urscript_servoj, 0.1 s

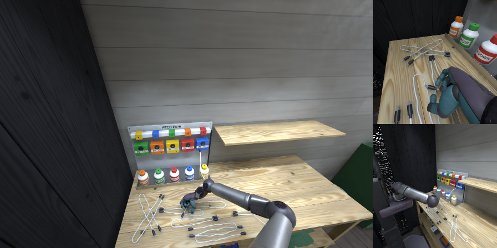R joints 55 103 70 93 -65 48 -18, 468 82 54, -46 22 -86, 63 77 -13, 13, tips 17 27 106, 17 67 108, 6 44 75, -10 40 66, -21 39 59. Torso joints 835. Base. Camera 33 141 929, 87 -11 -47, -13 -99 0
servoj([0.9668, 1.7893, 1.2170, 1.6187, -1.1399, 0.8441, -0.3070])
rq_move(220)
set_thumb([0.017, 0.027, 0.106])
set_index([0.017, 0.067, 0.108])
set_middle([0.006, 0.044, 0.075])
set_ring([-0.010, 0.040, 0.066])
set_little([-0.021, 0.039, 0.059])
set_torso([0.835])
set_base([0.000, 0.000, 0.0000])

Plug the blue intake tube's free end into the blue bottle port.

servoj([0.8665, 1.7027, 1.2207, 1.5009, -1.1027, 0.9962, -0.3050])
set_thumb([0.018, 0.027, 0.106])
set_index([0.017, 0.066, 0.108])
set_ring([-0.010, 0.040, 0.065])
set_base([0.000, 0.000, 0.0001])
